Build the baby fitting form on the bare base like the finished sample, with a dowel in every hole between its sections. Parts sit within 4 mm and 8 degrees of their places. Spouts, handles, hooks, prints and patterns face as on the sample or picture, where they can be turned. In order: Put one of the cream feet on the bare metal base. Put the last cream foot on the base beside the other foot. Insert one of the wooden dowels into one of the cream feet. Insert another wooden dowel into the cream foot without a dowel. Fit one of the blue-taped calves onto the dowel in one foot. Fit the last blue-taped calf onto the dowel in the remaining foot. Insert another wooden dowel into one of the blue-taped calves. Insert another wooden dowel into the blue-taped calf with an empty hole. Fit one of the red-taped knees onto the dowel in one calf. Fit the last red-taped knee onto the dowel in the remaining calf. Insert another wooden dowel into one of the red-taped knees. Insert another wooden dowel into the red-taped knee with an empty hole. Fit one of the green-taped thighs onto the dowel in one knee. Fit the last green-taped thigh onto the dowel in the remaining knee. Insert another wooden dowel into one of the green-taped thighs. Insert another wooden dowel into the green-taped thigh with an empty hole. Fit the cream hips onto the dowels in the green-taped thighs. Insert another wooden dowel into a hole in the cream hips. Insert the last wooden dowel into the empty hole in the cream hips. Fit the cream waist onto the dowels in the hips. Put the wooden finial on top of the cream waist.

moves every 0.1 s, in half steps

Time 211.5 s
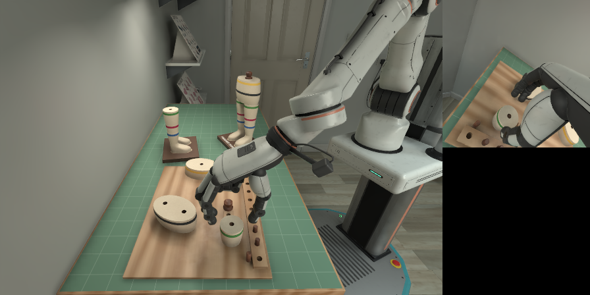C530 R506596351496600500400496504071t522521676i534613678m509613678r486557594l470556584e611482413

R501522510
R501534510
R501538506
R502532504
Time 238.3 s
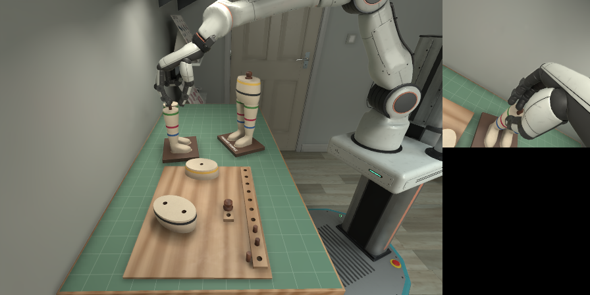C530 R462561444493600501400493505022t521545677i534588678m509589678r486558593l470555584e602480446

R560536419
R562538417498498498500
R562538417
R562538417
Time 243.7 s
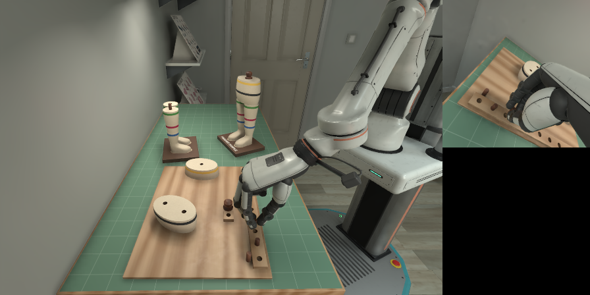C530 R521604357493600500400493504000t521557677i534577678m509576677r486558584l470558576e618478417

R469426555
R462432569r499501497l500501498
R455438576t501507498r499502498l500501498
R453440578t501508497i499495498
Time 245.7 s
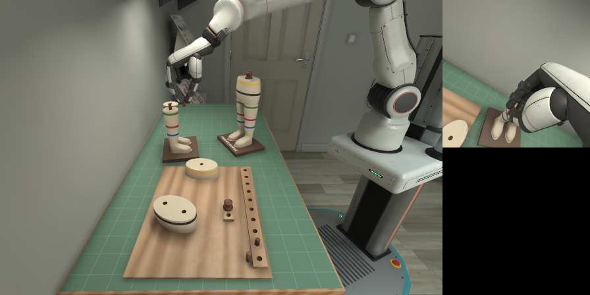C530 R468556445494600500400494505000t521557676i534577678m509576677r486561580l469559572e607477447

R446488591
R448494590
R453504580
R457514572
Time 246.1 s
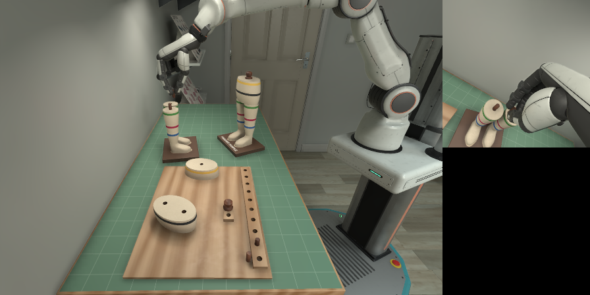C530 R456555464495600500400495505000t521557676i534577678m509576677r486561580l469559572e595485453

R469520551
R483520531
R495510512
hold
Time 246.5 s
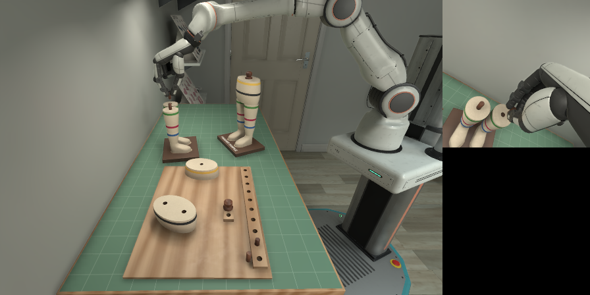C530 R451560472494600499400494505000t521557676i534577678m509576677r486561580l469559572e590490457

hold
hold
hold
hold
R504498496
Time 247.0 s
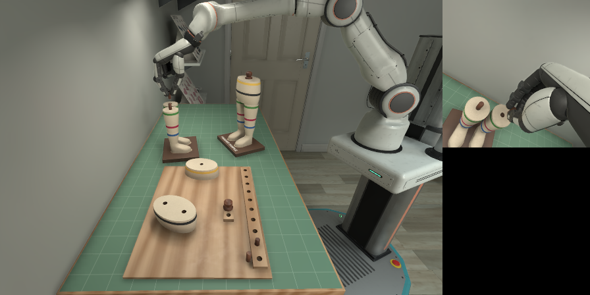C530 R451559472494600500400494505000t521557676i534577678m509576677r486561580l469559572e590490457

hold
hold
hold
R504500496
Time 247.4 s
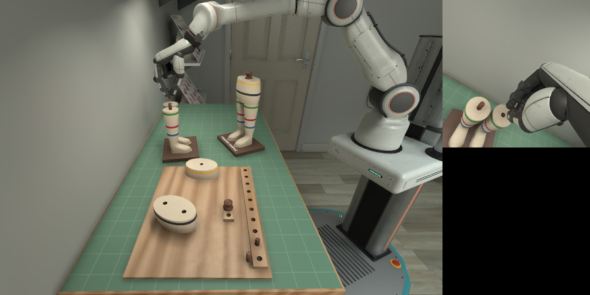C530 R451559472494600500400494505000t521557676i534577678m509576677r486561580l469559572e590490456

R505504494
R505506494
R505506494
R507506493
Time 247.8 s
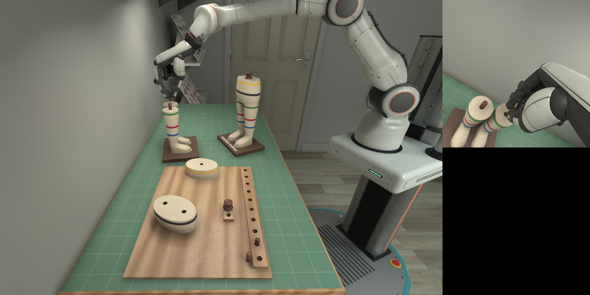C530 R452561471494600500400494505000t521557676i534577678m509576677r486561580l469559572e591489456

R505508494
R504508496
R502510498
R502510498
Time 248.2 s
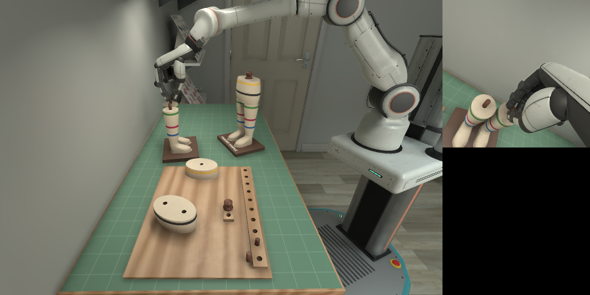C530 R452564470494600500400494505000t521557676i534577678m509576677r486561580l469559572e591489456

R504510498
R504508498
R504508500
hold
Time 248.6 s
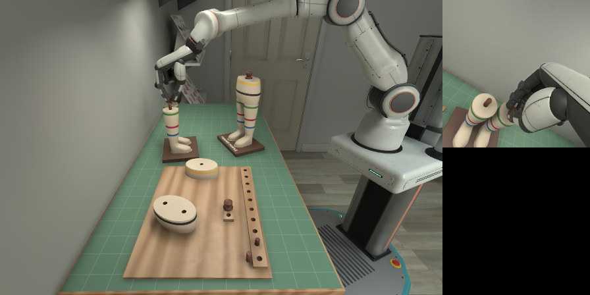C530 R452565470493600500400493505000t521558676i534577678m509576677r486561580l469559572e591489456

R502498500500500500500
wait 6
Rt501505498i498497499m500499499r500500501l500500501
Rt500497500i500504500m500505501r500499502l500500504
Rt500488501i501512501m500512501r500497507l501497509
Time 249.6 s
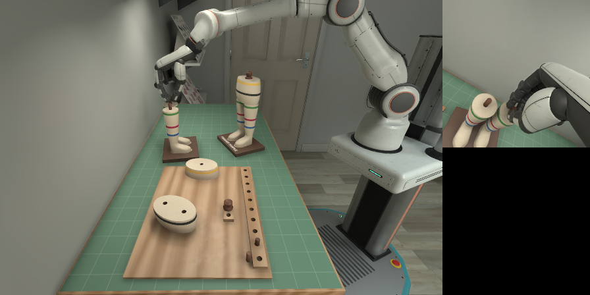C530 R452565470493600500400493505001t521557676i534579678m509578677r486560581l469559575e591489456

Rt500486501i501512501m500513501r500496512l501497510
R502496498t500488501i499510500m500511501
R502492498i499503499m500504500r500499506l501499504
R504486500t500498500r500500503
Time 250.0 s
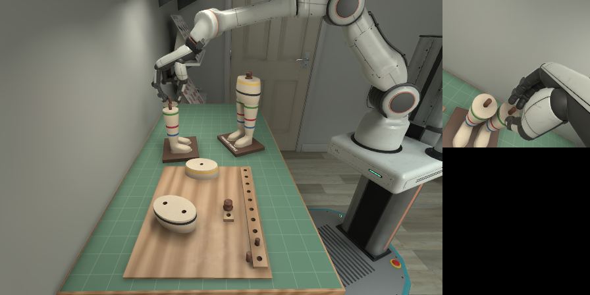C530 R452564470493600500400493505026t521543677i534590678m509591678r486557593l470556584e591489456

R504480500
R502470500
R502462498
R504464498
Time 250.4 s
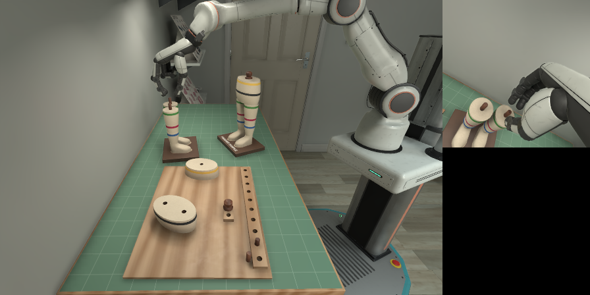C530 R452558470493600500400493505026t521543677i534590678m509590678r486557594l470555584e591488456

R504472500
R502486500
hold
hold
hold
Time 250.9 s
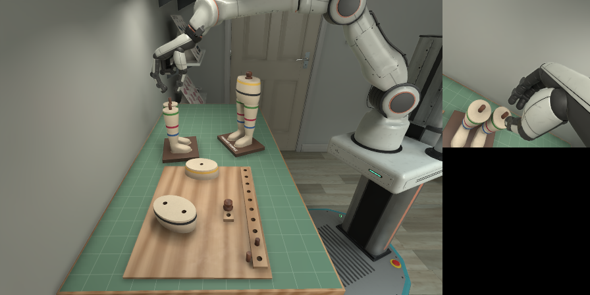C530 R452555470493600500400493505026t521543677i534590678m509590678r486557594l470555584e592488456

R506498482500496500500t500497500i500503500m500503500
R509498463500492500500t500491500i500509500m500508500
R514504437500486500500t500486500i500514500m500514500
R517514417500480500500t500483500i500517500m500516500
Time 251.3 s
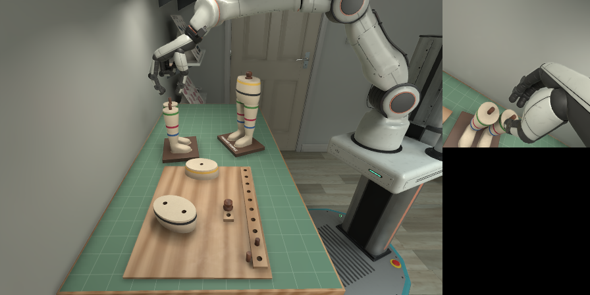C530 R453556462493600499400493499042t521535677i534598678m509598678r486557594l470555584e593487453

R519526403500474498500t500483500i500517500m500517500
R519532399500470498500t500482500i500517500m500517500
R519534399500468500500t500484500i500516500m500516500
R519536399500466500500t500489500i500510500
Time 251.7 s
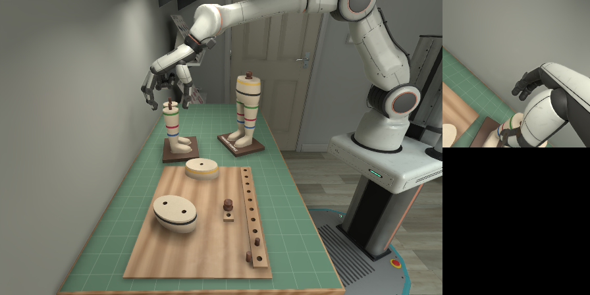C530 R457563440494600499403494477086t521513677i534620678m509620678r486557594l470555584e594486448

R521536401498466498500
R519540401498466498500
R519542401498466498500
R519542403498466498500
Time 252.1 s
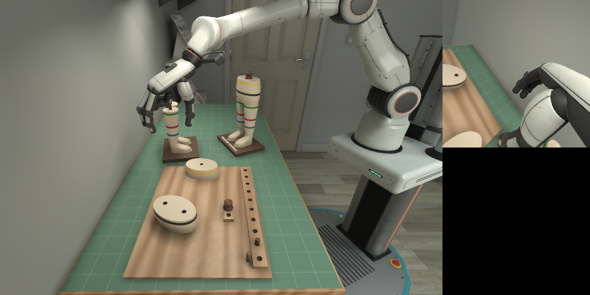C530 R460572418496600498412496452096t521508677i534625678m509625678r486557594l470555584e591488443

R519542403498466500500
R519542401498468500500
R519542403500468500500
R519544401500466500500
